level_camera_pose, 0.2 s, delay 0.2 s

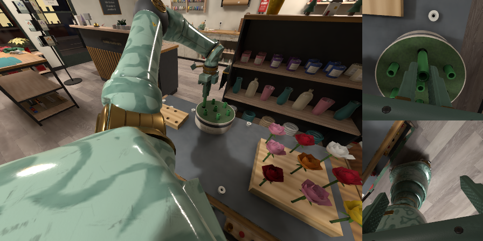R 336 210 -184, 0 100 0, 34 0 -94, 110. L 134 339 580, -1 100 1, 66 0 75, 17. Base. Head 70 43. Camera 512, 0 68 74, 100 0 0
R584552204500600500534500406110 L534585395499600501566500575017 B500500500 E500500

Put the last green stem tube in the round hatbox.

L533595395499600501566499575012
